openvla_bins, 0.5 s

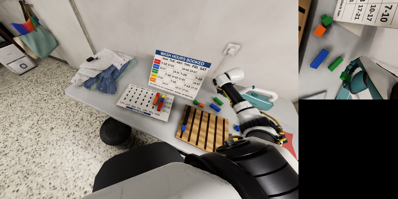R 561 -41 728, 69 58 43, -28 -32 90, 19, tips 15 29 124, 23 62 126, 6 63 125, -10 43 56, -22 42 51. Base. Head -17 52. Camera 1419, 1 -58 -81

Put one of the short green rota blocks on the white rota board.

37 133 124 116 84 110 11 128 128 128 128 128 128 128 128 128 128 128 128 128 128 128 128 128 128 128 128
